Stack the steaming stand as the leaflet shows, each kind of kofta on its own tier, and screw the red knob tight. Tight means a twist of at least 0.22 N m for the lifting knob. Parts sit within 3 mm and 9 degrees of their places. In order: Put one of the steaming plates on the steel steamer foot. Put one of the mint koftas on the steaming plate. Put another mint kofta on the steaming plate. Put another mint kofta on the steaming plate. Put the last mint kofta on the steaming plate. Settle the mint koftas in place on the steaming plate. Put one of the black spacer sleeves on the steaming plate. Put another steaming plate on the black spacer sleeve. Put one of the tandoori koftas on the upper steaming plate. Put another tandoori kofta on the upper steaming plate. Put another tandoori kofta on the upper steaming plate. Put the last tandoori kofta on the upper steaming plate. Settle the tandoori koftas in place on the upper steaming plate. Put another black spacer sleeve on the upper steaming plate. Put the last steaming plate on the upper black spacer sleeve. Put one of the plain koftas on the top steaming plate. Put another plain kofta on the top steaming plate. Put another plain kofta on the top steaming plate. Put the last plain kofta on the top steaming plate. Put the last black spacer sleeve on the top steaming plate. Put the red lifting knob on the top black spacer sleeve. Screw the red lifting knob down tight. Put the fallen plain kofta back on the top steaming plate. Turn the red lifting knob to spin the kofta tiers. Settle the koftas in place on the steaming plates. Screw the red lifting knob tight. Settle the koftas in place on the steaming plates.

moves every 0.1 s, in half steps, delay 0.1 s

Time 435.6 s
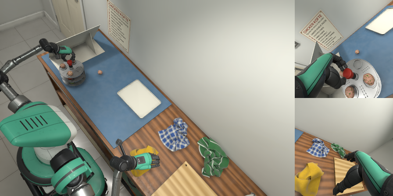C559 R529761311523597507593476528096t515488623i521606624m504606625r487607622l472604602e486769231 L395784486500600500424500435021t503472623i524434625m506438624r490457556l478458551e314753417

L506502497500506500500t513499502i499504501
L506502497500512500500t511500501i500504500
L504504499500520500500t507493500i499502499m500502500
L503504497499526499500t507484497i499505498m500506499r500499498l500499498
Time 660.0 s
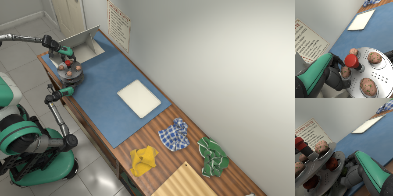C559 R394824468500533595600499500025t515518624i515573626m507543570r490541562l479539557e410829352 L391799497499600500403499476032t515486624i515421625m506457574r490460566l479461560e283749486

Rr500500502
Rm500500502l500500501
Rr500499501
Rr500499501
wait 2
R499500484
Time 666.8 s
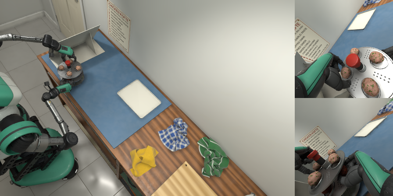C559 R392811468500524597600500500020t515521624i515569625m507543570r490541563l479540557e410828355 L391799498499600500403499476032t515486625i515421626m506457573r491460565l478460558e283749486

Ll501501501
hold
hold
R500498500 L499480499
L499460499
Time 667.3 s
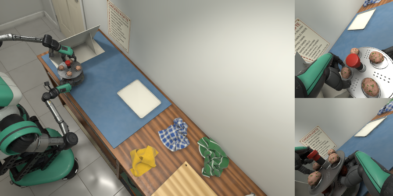C559 R392811468500524597600500500020t515521624i515569626m507543569r490541562l479540556e410828355 L391799498499600500403499476032t515486625i515421626m506457574r491460565l479461559e283749486

R500496500 L496440498500494500500e497478491
R501496499 L493436496500486500500e495472489
R503496497 L489444491500476500500e490472487
R506498497 L486460488500472500500
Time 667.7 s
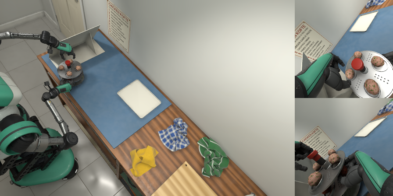C559 R392811468500524597600500500020t515521624i515569626m507543569r490541562l479540556e410828355 L390789498499600500404499472032t515486625i515421626m506457574r491460565l479461559e282746485

R507498499 L486474488500470500500
R507498499 L487480490500468500500
R506500497 L487486490500468500500
R503502497 L486490488500468500500e501498499
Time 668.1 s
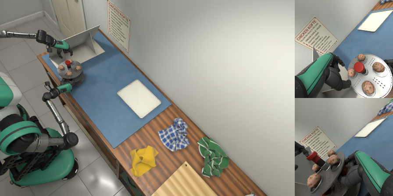C559 R393811468500524597600500500020t515521624i515569626m507543569r490541562l479540556e410828354 L388782495500600500412500453032t515486625i515421626m506457574r491460565l479461559e281742483

L486492488500470500500
R500502500t502504499r499500499 L487494490499470501500
L489492488501470501500
L489496486501468501500
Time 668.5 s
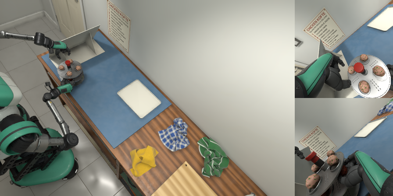C559 R394811468500524597600500500020t515521624i515569626m507543569r490541562l479540556e411828354 L385781493500600500424500435032t515486625i515421626m506457574r491460565l479461559e281741482

L489498486500468500500
Rt500503500i500496499 L489498486499468501500e513498502
L490500487499470501500
L490504487499470501500
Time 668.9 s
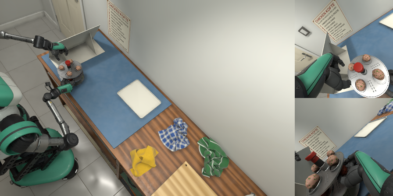C559 R394811468500524597600500500020t516521624i515569626m507543569r490541562l479540556e411828354 L383780491500600500441500420032t515486625i515421626m506457574r491460565l479461559e283739481

L490504487500470500500
L490506484501468501500
L492508483501468501500
L493510484499470501500
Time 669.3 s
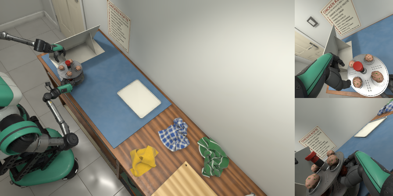C559 R394811468500524597600500500020t516521624i515568625m507543569r490541562l479540556e411828354 L381781488500600500459500409032t515486625i515421626m506457574r491460565l479461559e286737481

L493512484499470501500
L493514484500468500500e524482491
L493520484500468500500
L495528483500470500500
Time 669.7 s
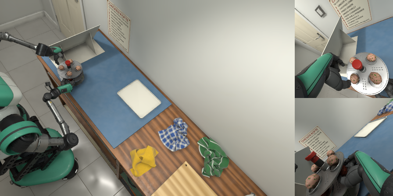C559 R394811468500524597600500500020t516521624i515568625m507543569r490541562l479540556e411828354 L380783485500600500480500402032t515486625i515421626m506457574r491460565l479461559e290734480

L496548487499476501500
L497562491499482501500
L499560496500490500500
Rt499503500i500498500 L499548496500496500500e511506503
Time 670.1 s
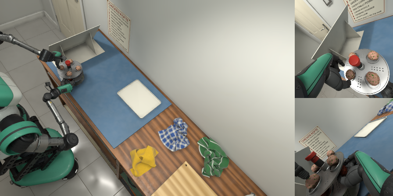C559 R394811468500524597600500500020t516521624i515568625m507543569r490541562l479540556e411828353 L379792482500600499498499400032t515486625i515421626m506457574r491460565l479461559e296734480

Rt500501500i500499500 L499526499
Rt500499500i500501500
Rt501498500i500501500
Rt500498500i500502500 L500500500
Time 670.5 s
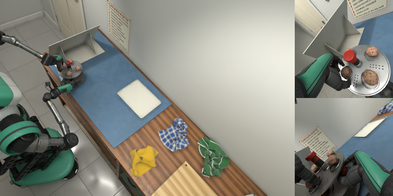C559 R394811468500524597600500500021t515520624i515569626m507543569r490541562l479540556e411828353 L379799482500600499499499400032t515486625i515421626m506457574r491460565l479461559e297735480

Rt500497500i500503500
Rt500495500i500507500m500500502r500500502l500500501
Rt500498500m500500503l500500502
Rm500500504
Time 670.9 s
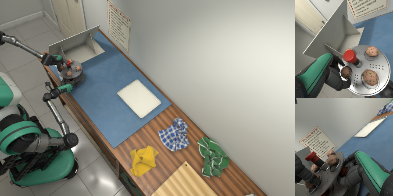C559 R394811468500524597600500500026t515517624i515573626m507543570r490541562l478540556e411828353 L379799482500600499499499400032t515486625i515421626m506457574r491460565l479461559e297735480

Rr500500502l500500502
hold
Rr500500502l501500501
Rm500500501
Rr500499501
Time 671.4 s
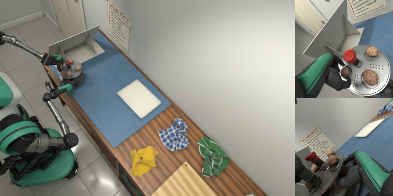C559 R394811468500524597600500500029t515516624i515577626m507543574r490541566l479539559e411828353 L379799482500600499499499400032t515486625i515421626m506457574r491460565l479461559e297735480

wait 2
R497500500
hold
R497500500 L501498501
hold
R497500500
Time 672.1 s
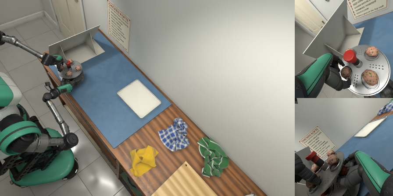C559 R394811468500524597600500500029t515516624i515577626m507543574r490540566l479539559e410828354 L379799482500600499499499400032t515486625i515421626m506457574r491460565l479461559e297735480

hold
Rt500505500i500495500 Lt500495500i500505500
hold
Rt500505500i500494500 Lt500495500i500506500
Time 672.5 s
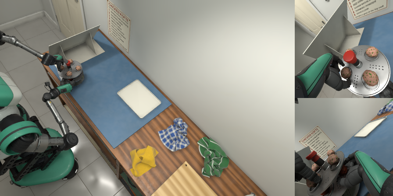C559 R393811468500524597600500500028t515517624i515576626m507543574r490540566l479539559e410828354 L379799482500600499499499400031t515485625i515422626m506457574r491460565l479461559e297735480

Rt500504500i500494500 Lt500495500i500507500
Rt500504500i500494500 Lt500495500i500507500
Rt499504500i500494500 Li500507500
Rt499503499i500496499 Lt500499499i500503499
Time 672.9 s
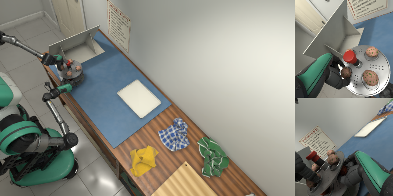C559 R393811468500524597600500500019t516522625i515570626m507543574r490540566l479539559e410828354 L379799482500600499499499400021t515479625i515429626m506457574r491460565l479461559e297735480

Rt500503499m500500498r500501498l500500499 Lt500496499i500505499m500500498r499500499l500500499
Rm500500497r500500497l500500498 Lm500500497r499500498l500500498
Rl500500497 Lt501494499i501506499r500500497
Rm500500497r500501497 Lm500500497l500499498
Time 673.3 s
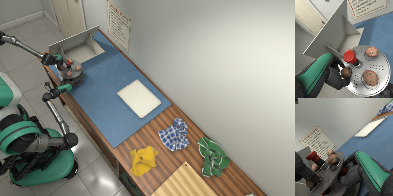C559 R393811468500524597600500500019t515522624i515569625m507543573r490540564l479540558e410828354 L379799482500600499499499400021t515479624i515431626m506457572r490460565l479461559e297735480

hold
hold
hold
hold
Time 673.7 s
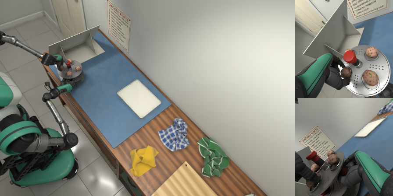C559 R393811468500524597600500500019t515522624i515569625m507543570r490541562l478540556e410828354 L379799482500600499499499400020t515479624i515431626m507457570r490460563l479460557e297735480

hold
hold
hold
hold
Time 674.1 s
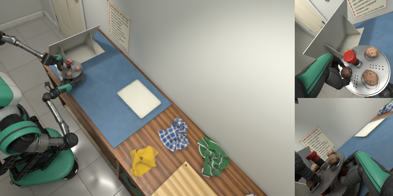C559 R393811468500524597600500500019t515522624i515569625m507543570r490541562l478540556e410828354 L379799482500600499499499400020t515479624i515431626m507457570r490460563l479460557e297735480

Lt499495500r500499499l500500499
hold
hold
R500498500
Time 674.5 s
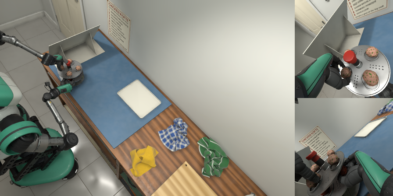C559 R393811468500524597600500500019t515522624i515569625m507543570r490541562l478540556e410828354 L379799482500600499499499400020t515479625i515431626m507457570r490459562l478460556e297735480

hold
R501496499 L500498500
L500496500
R501496499 L497496500
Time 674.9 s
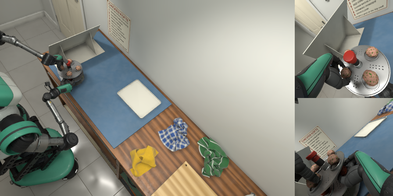C559 R393811468500524597600500500019t515522624i515569625m507543570r490541562l478540556e410828354 L379799482500600499499499400020t514479625i515431626m507457570r490459562l478460556e297735480

L496496501
R501498499 L496498504
L496500504
R501500499
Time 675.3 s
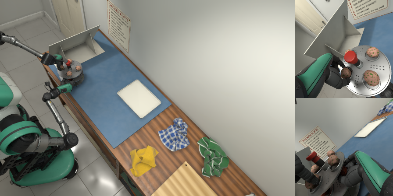C559 R394811468500524597600500500019t515522624i515569625m507543570r490541562l478540556e410828354 L378798482500600499499499400020t514479625i515431626m507457570r490459562l478460556e296735480

L497502500t501495499
R501502499
L500502500
hold
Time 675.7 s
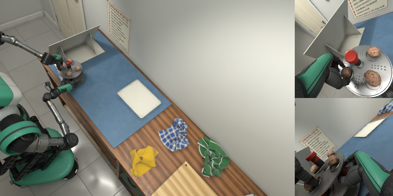C559 R394811468500524597600500500019t515522624i515569625m507543570r490541562l478540556e411828353 L378798483500600499499499400020t515479625i515431626m507457570r490459562l478460556e296735480

hold
hold
Li500505499
Rt500502500i500499500 Lt500498500i500502500
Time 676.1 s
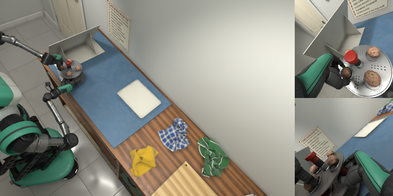C559 R394811468500524597600500500019t515522624i515569625m507543570r490541562l478540556e411828353 L378799483500600499499499400020t515479625i515431626m507457570r490459562l478460556e296735480

Rt500499500i500501500 Lt500501500i500499500
hold
Rt500498500i500502500 Lt500502500i500498500
Rt500498500i500502500 Lt500502500i500498500
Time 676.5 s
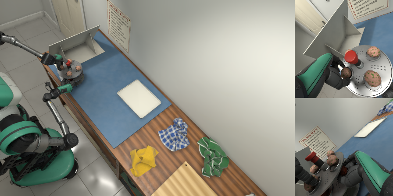C559 R394811468500524597600500500021t515521624i515570626m507543570r490541562l478540556e411828353 L378799483500600499499499400022t515480625i515430626m507457570r490459562l478460556e296735480

Rt500496500i500504500 Lt500504500i500497500
Rt500495500i500506500m500500502r500500502l500500502 Lt500507500i500491500m500500502r500500502l500500501
Rt500497500m500500503 Lt500504500i500493500m500500503l500501502
Rm499500503r500500502 Lm500500504l501501503
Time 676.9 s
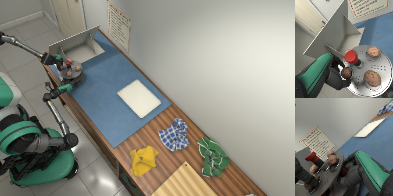C559 R394811468500524597600500500026t515518624i515574626m507543570r490541562l478540556e411828353 L378799483500600499499499400028t515484625i515425626m506457570r490459562l478460556e296735480

Rm499500502r500500502l501500502 Lr500500502
Rm500500502
Ll500500501
Rr500499501 Lr500501501
hold
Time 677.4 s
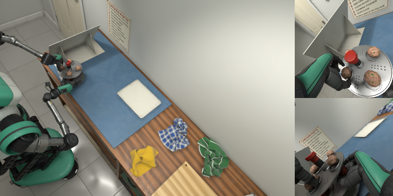C559 R394811468500524597600500500029t515516624i515577626m507543574r490540566l479539559e411828353 L378799483500600499499499400033t515486625i515421626m506457574r491460566l479461559e296735480

hold
R499500487
R499500476
R499500465e512498472 L501500499
R501500460
R499498459
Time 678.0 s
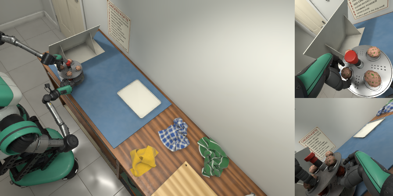C559 R394811464500524597600500500029t515516624i515577626m507543574r490540566l479539559e412828350 L378799483500600499499499400033t515486625i515421626m506457574r491460566l479461559e296735480

R499498459
R501496463
R501496469
R499496482
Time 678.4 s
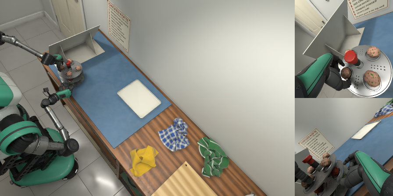C559 R394811455500524597600500500029t515516624i515577626m507543574r490540566l479539559e413828343 L378799483500600499499499400033t515486625i515421626m506457574r491460566l479461559e296735480

hold
hold
Lt500497500i500503500
Lt500495500i500505500
Lt500495500i500506500
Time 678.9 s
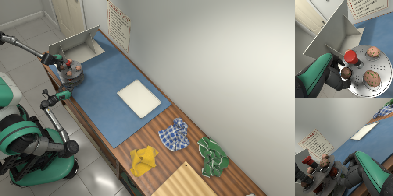C559 R394811453500524597600500500029t515516624i515577626m507543574r490540566l479539559e413828341 L378799483500600499499499400032t515486625i515421626m506457574r491460566l479461559e296735480

Lt500495500i500507500
Lt500495500i500507500
Lt500495500i500507500
Lt500498499
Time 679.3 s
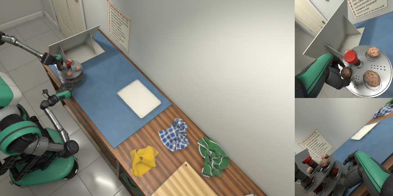C559 R394811453500524597600500500029t515516624i515577626m507543574r490540566l479539559e413828341 L378799483500600499499499400022t515480625i515429626m507457574r491460566l479461559e296735480

Lt500496499i500506498m500500499l500500499
Lm500500498r499500498l500499498
Lt501493499i501506498m500500497r500500497
Lt501494499m500500497l500499498
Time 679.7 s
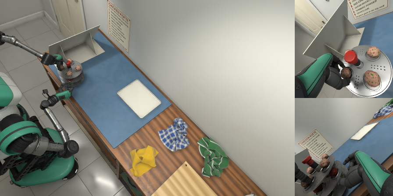C559 R394811453500524597600500500029t515516624i515577626m507543574r490540566l479539559e413828341 L378799483500600499499499400021t515480624i515432625m507457573r490460565l479461558e296735480

hold
Lt500494499r500499498
hold
R501508499 L499498499
R501522499496500498500e503498494
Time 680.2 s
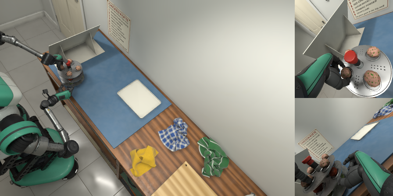C559 R394811453500524597600500500029t515516624i515577626m507543574r490540566l479539559e413828341 L378799483500600499499499400020t515479624i515432625m507457570r490459562l478460556e296735480

R500538497492500500500e503500492 L501496499
R500544497490500501500e500502492 L500496500
R500544497492500500500
R501540499492500500500
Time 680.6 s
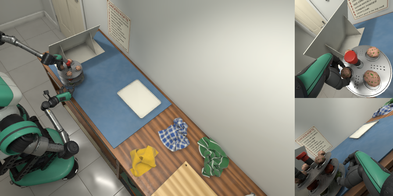C559 R394817453500528596600500500029t515516624i515577626m507543574r490540566l479539559e414828340 L378798483500600499499499400020t515479624i515432625m507457570r490459561l478460556e296735480

R500528500 L499498501
R500514500497500500500
L499500501
hold
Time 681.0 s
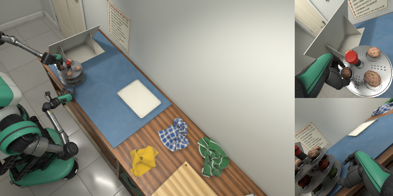C559 R394823453500532595600500500029t515516624i515577626m507543574r490540566l479539559e413829338 L378798483500600499499499400020t515479624i515432625m507457570r490459561l478460556e296735480

L497502500
hold
L500502500
hold
